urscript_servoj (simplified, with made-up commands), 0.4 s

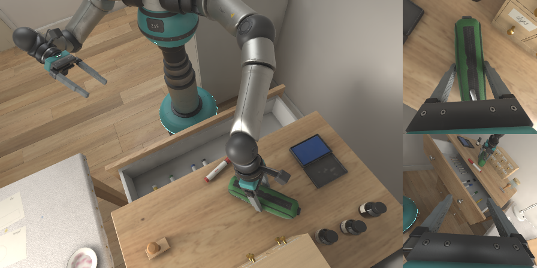R joints 32 43 -8 119 -79 83 -58, 379 -82 315, 18 86 -47, 91 4 42, 80. L joints -68 135 34 56 -78 61 92, 520 497 186, 15 38 -91, 99 -11 11, 61. Torso joints 156. Camera 688 426 858, -41 -21 -89, -32 94 -8
right: servoj([0.5619, 0.7445, -0.1319, 2.0730, -1.3860, 1.4426, -1.0135])
right: rq_move(0)
left: servoj([-1.1794, 2.3618, 0.5969, 0.9857, -1.3598, 1.0582, 1.6129])
left: rq_move(61)
set_torso([0.156])

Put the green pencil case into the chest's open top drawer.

left: servoj([-1.0879, 2.3335, 0.5627, 1.0808, -1.3848, 1.0964, 1.6722])
left: rq_move(76)
